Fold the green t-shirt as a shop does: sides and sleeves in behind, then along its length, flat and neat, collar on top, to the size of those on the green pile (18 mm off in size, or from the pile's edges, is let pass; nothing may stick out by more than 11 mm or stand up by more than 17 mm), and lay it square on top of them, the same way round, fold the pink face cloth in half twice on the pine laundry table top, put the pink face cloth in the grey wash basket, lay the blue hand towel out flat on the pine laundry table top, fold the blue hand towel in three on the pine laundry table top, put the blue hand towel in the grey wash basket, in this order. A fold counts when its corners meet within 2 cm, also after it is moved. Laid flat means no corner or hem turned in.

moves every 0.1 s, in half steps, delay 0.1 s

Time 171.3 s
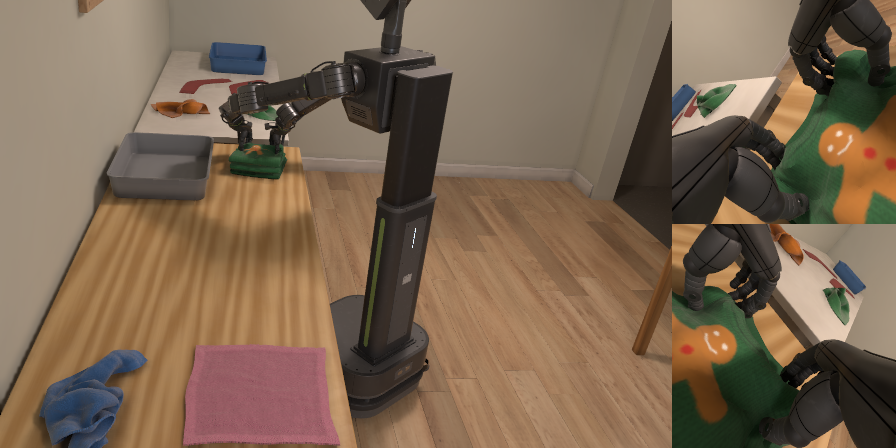C527 R461731847500600500464500593034t513515604i518561605m503563605r489557602l476559592e532655855 L431731848501600500464500407032t513485605i518442605m504440605r489446602l477444592e446656765

R502486500e505504503 L504484499l500501500
R502472500m500499500e508504508 L502470500r500501500
R504460499m500499500r500499500e505490513 L502458501
R504452501e497470513 L504452499
R503448497m500499500l501499500e491452513 L505448497498500500500m500501500
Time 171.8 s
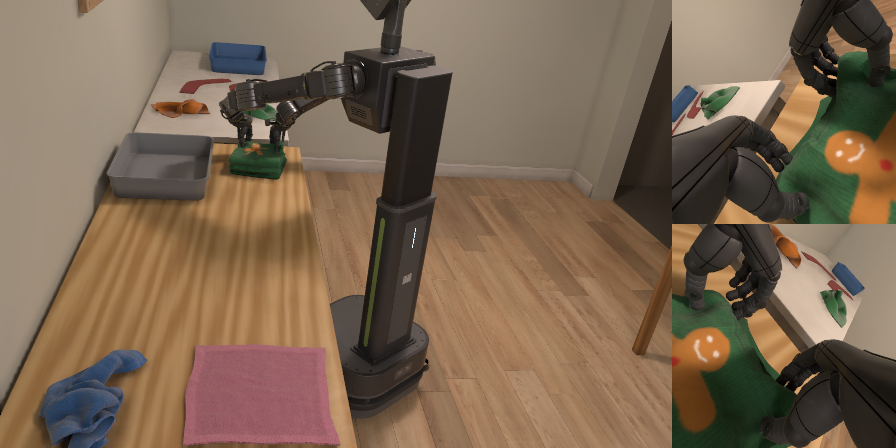C527 R461726847500600500464500593032t513516604i518560605m504561605r489555602l476557592e533654857 L431726848501600500464500407030t513484605i518442605m504441605r489447602l477445592e445653763

R502446491t499499500i500504500m500503500r500509500l501509500e488444509 L504446491t500503500i500493501m500494501r500487500l500490500
R504446481496500499500t499493500i500510500m500509500r500515500l500513500e485440506 L502444481496500501500t500508500i500487501m500488501r500481500l499484500
R503444470494500499500t500490500i500513500m500512500l500516500e486440501 L501444469494500501500t500510500i500486500m500487500l500484500
R507448459490500500500t500491500r500511500e485446497 L500448459490500500500r500490499l501490500
R507452451490500500500e486452493 L501452451488500501500
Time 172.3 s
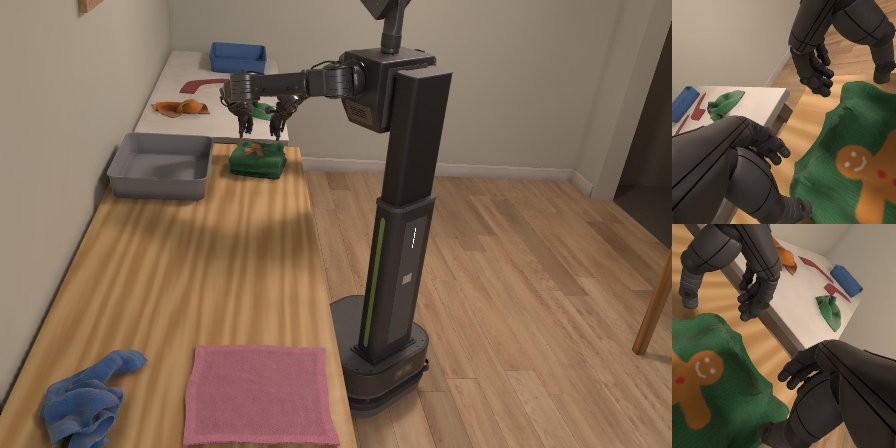C527 R461714843500600497464502593049t513509604i518571605m503570605r489569602l476573592e531642859 L431714844500600497464497407050t513492605i518429606m504429605r489430602l476429592e440645758

R508462447487500499500i500501500l500501500e485462489 L502460446488500501500l501498500
R506466449487500499500e487470489 L500464449488500501500r500499500l500498499
R505474452487500499500e489478488 L501472451487500499500
R506478457490500500500e489484488 L502478456489500498500
R506486472 L503486470494500499500
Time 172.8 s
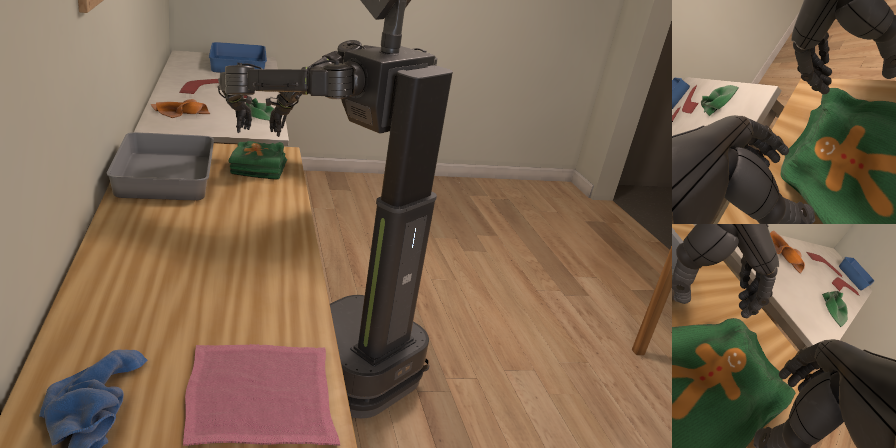C527 R461706832500599488464511593055t513506604i518573605m503573605r489573602l477575592e528633857 L430706832499599488464489407055t513494605i518427605m504427605r489427602l477427592e437637749

hold
L501496498498500500500
hold
R502500500
R504500501 L504498499
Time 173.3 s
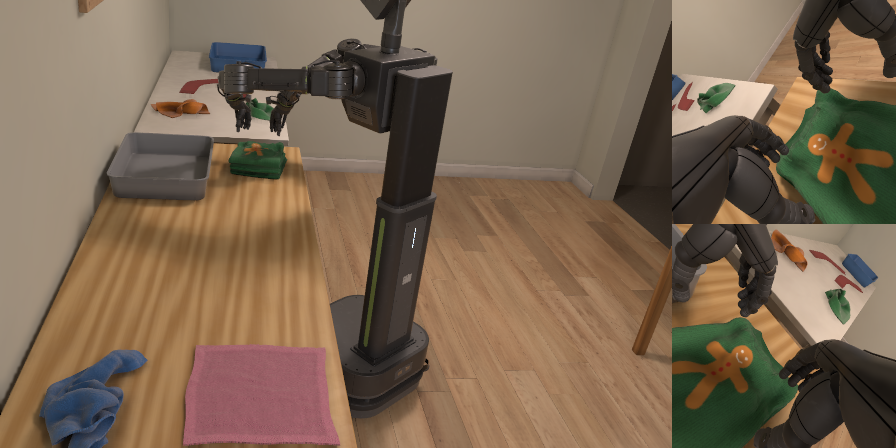C527 R462705829500599487464512592055t513506604i518573605m503573605r489573602l477575592e527632857 L430705830500599486464487408055t513494605i518427605m504427605r489427602l477428592e437636746

R509500510502494501500e511508514
R516500525506488501500e518508523
R521502536509482502500e521492528
R522502540509480502500e518470524
R522502542509478502500e520460524
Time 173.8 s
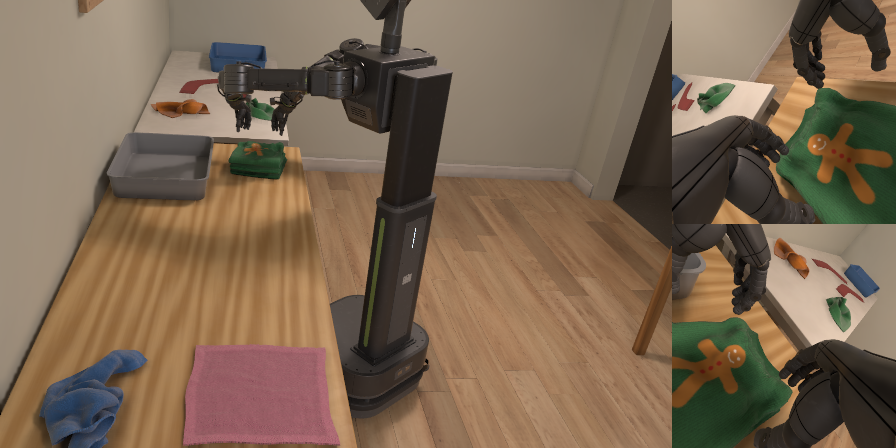C527 R464705834500600490457509590055t513506604i518573605m503573605r489573602l477575592e530632860 L430705829499599486464487408055t513494605i518427605m504427605r489427602l477428592e437636746

R525502543509478502500e522468525
R526504547511476504500e527476528
R527506553511472504500e535486535
R527508555511470504500
R528506557510468506500e549500544
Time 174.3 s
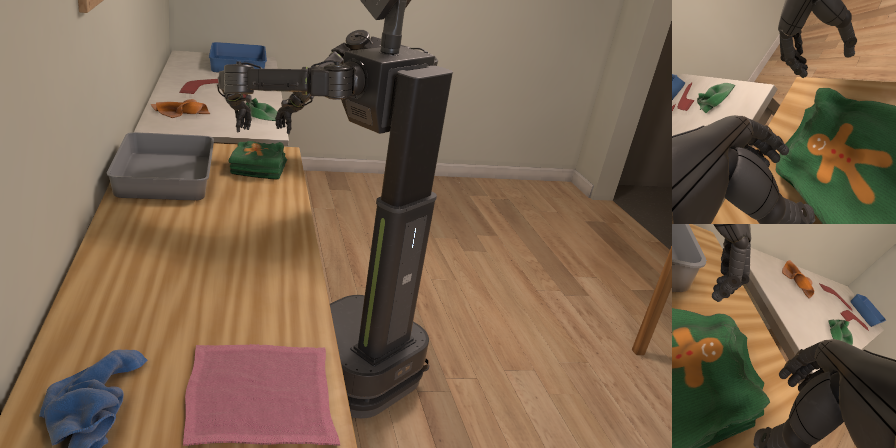C527 R469707845499600498440501580055t513506604i518573605m503573605r489573602l477575592e535625866 L430705829500599486464487408055t513494605i518427605m504427605r489427602l477428592e437636746

R528508557510466506500e556504546
R528510557510464506500e558504544
R526512558507462504500e556500538
R526512556505462505500
R524510556505462505500e560508535
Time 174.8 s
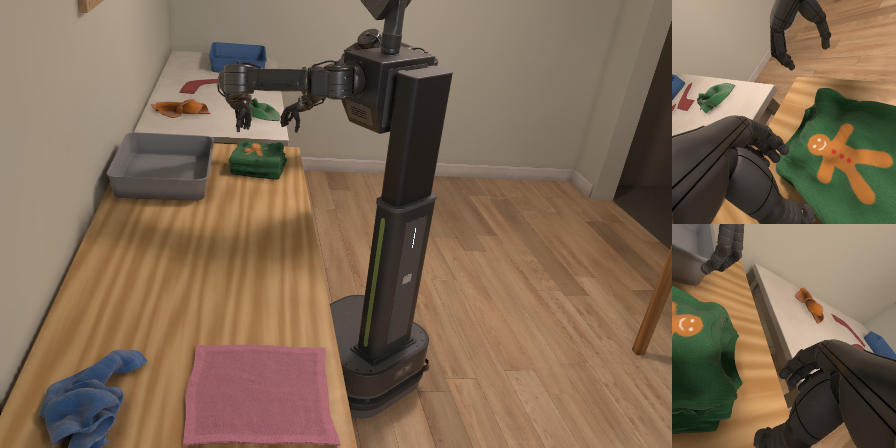C527 R474709858494600504420493560055t513506604i518573605m503573605r489574602l477575592e547625876 L430705829499599486464487408055t513494605i518427605m504427605r489427602l477428592e437636746

R523510554503462505500e564518534
R523512552503464505500e568528533
R522514548501466506500e566532526
R518512543502466508500e558532521
R516512539501468506500e549528515
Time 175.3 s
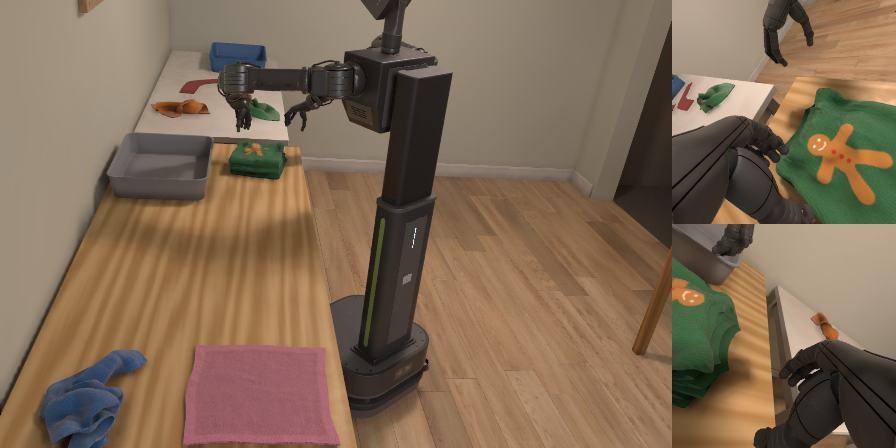C527 R479712870489599504407488535055t513506604i518573605m503573605r489574602l477575592e562628883 L430705830499599486464487408055t513494605i518427605m504427605r489427602l477428592e437636746

R513512536501470506500e540522511
R512510532501474506500e530520507
R511510528501476504500e522514505
R510508526501478504500e513508503
R507510521499478504500e500498500
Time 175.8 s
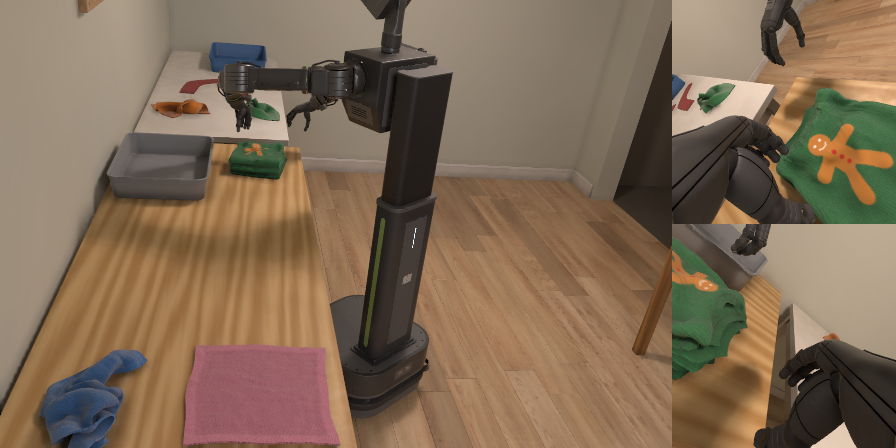C527 R481715877485599502402485513055t513506604i518573605m503573605r489574602l477575592e572633886 L430705830499599486464487408055t513494605i518427605m504427605r489427602l477428592e437636746

R507508519499480504500e496494499
Re489496498
R503502505
hold
hold
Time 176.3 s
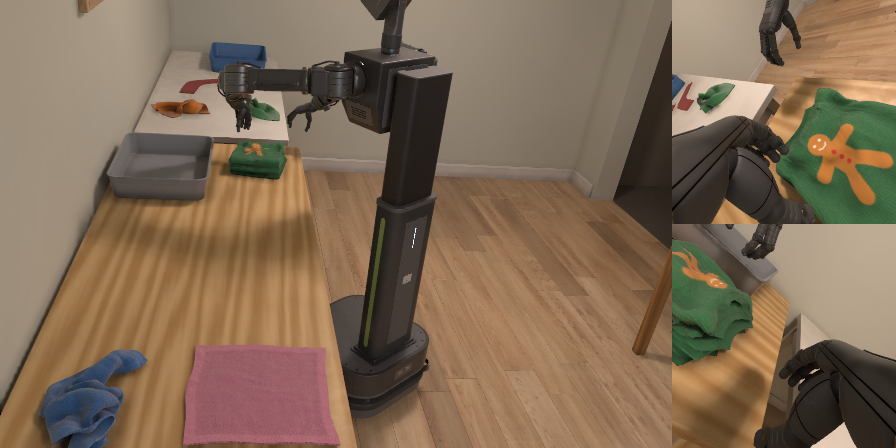C527 R482716881483598500402483503055t513506604i518573605m503573605r489574602l477575592e572633886 L430705830499599486464487408055t513494605i518427605m504427605r489427602l477428592e437636746

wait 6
Rt504502501i500503500m500501500
Rt526516499i501513498m500510501r500504500l500501500
R501498498t544537489i503533489m500524500r499514499l499503499
Rt542556473i504538482m500541491r498529494l495515493
Rt516563462i503529483m500540484r496541482l491524485
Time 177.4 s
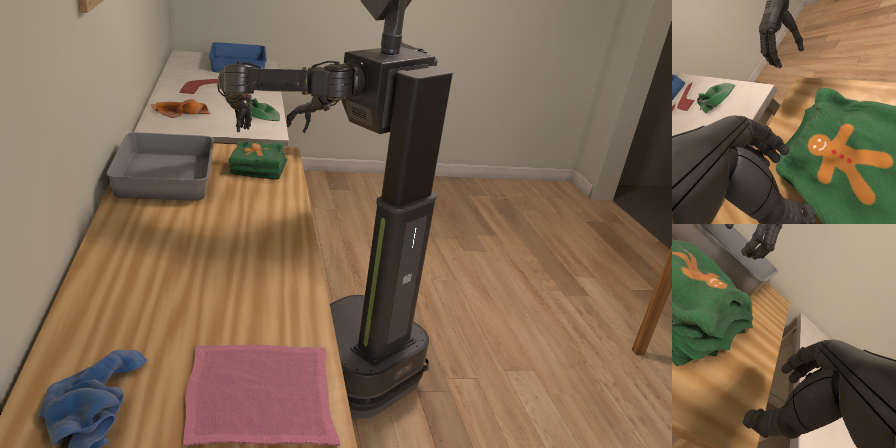C527 R482716881483598500402483503054t538519604i519588603m503584606r489578602l476575592e572633886 L430705830499599486464487408055t513494605i518427605m504427605r489427602l477428592e437636746

Rt491550466i502514489m500530482r497532482l491524482
Rt484529480i501506494l495513488
Rt489511494i501504495m500507493r499506493
Rt495503498i500504495l499502498
R499500488500496502500t497501501i500503497r500502498l499502497 L501496498
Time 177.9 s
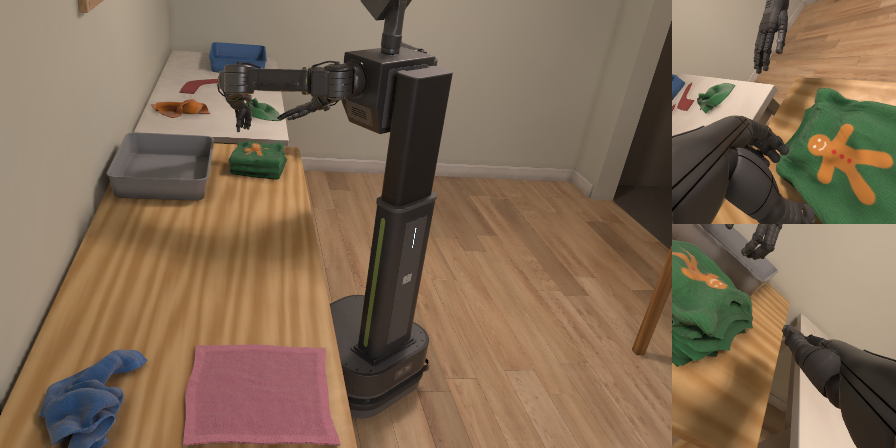C527 R481716881483598500402483503024t549586563i522618584m503627587r485620584l467601574e572633886 L430705830499599486464487408055t513494605i518427605m504427605r489427602l477428592e437636746

R495502468499494504500t498501500e506528499 L500490498
R488502451499490506500t495502500e510542498 L500484498
R486504442500488508500t498501499e505552495 L500482498
R482506434500486510500e500554492 L501482496
R477508427498486511500t502499500e499562488 L499480496
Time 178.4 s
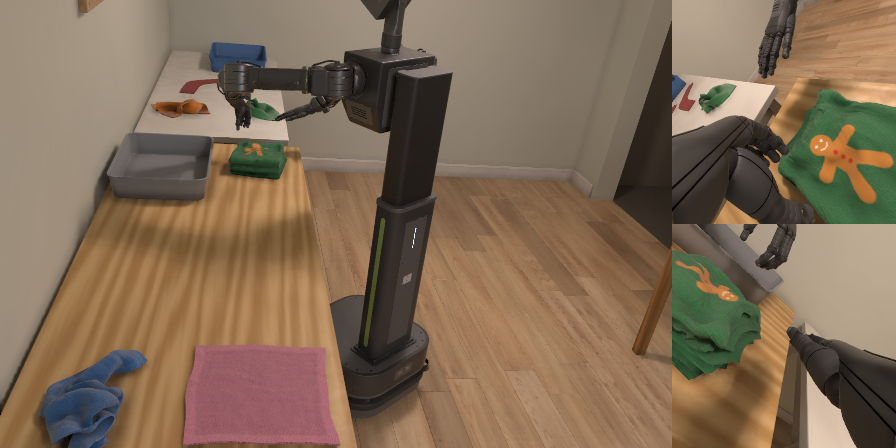C527 R479717874480598499402480497024t545588563i522621581m503629586r485622582l466603571e573639886 L430703829499599486464487408055t513494605i518427605m504427605r489427602l477428592e437635746

R473508420499486513500e494568483 L499478496
R469510415499484513500e491572478 L499474496
R464512410497484515500t501500500e479570472 L499474496
R459516405497484515500e473574465 L499474496
R457518403497484515500e466570459 L497474497
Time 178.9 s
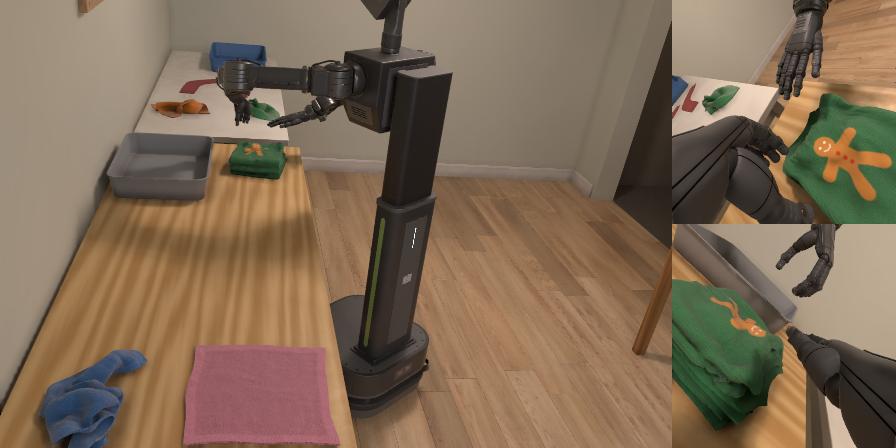C527 R472719856471596496405471486025t547587563i522621581m503629586r485622582l466603571e572653882 L429698829499599486464487408055t513494605i518427605m504427605r489427602l477428592e436633744

R455518404497484513500 L497474495
R451516405497486513500 L499476494
R442516405497486513500e449560442 L501478494
R439516410497488513500e446556439 L501480496
R443516417497490513500e444544439 L501482496
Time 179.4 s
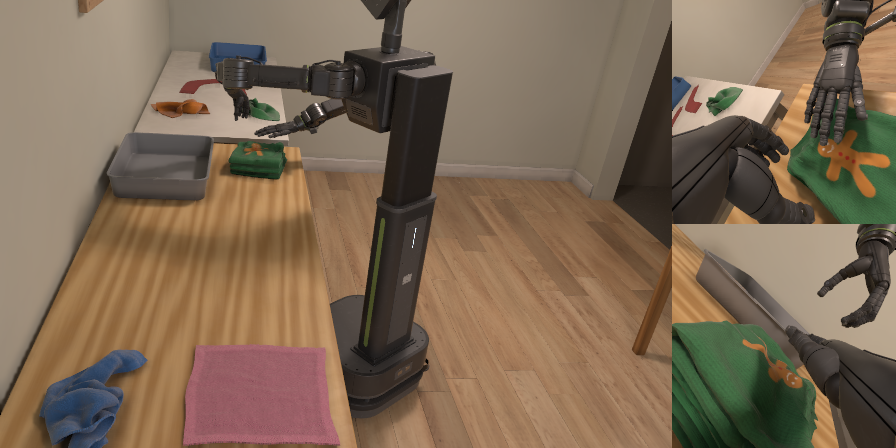C527 R460723834463592489411461476025t547587563i522621581m503629586r485622582l466603571e562667872 L428693828499599486464487407055t513494605i518427605m504427605r489427602l477428592e436630743

R453518431498492511500e453530448 L501484496
R469520446497494507500e465524455 L501486496
R483528463499496504500 L501488498
R494536477 L501488498
R501536487 L501490498
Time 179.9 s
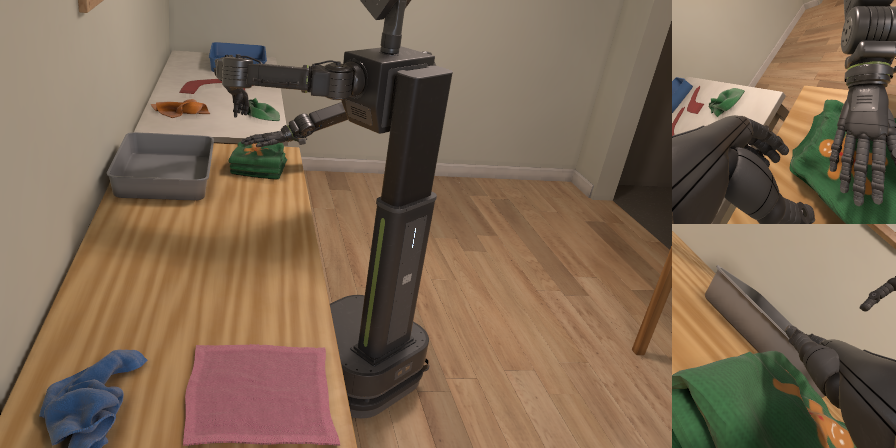C527 R450728819458589485415455471025t547587563i522621581m503629586r485622582l466603571e553675860 L428689827499599486464487408055t513494605i518427605m504427605r489427602l477428592e436629742

hold
hold
R504500499
hold
hold
R502500500
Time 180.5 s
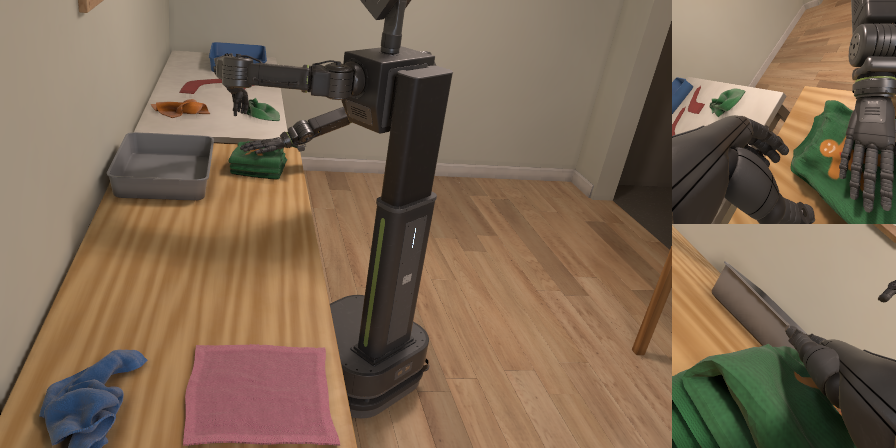C527 R450733817457589485416455471025t547587563i522621581m503629586r485622582l466603571e553678857 L427688827500599486464487408055t513494605i518427605m504427605r489427602l477428592e436629742

R502504500
R504510499
R504512499
R504514499
R502512500
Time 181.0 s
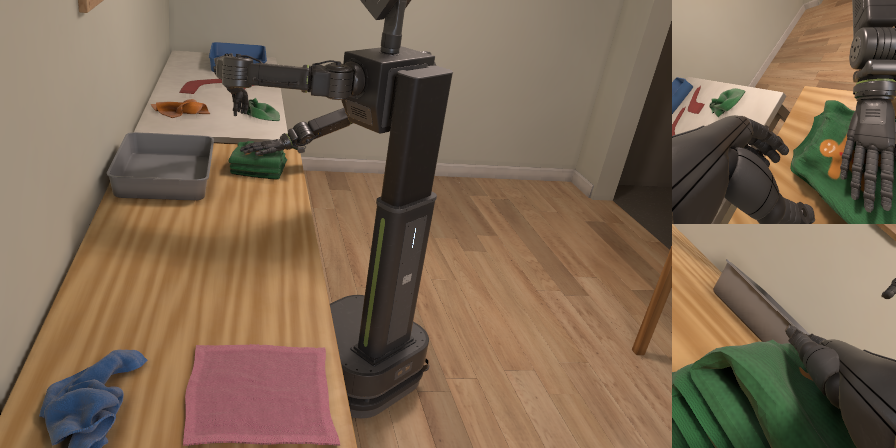C527 R450735817457589485416455471025t547587563i522621581m503629586r485622582l466603571e553679856 L427688827500599486464487408055t513494605i518427605m504427605r489427602l477428592e436629742

R504512499
R504512501
R504514501
R502512501
R502512500
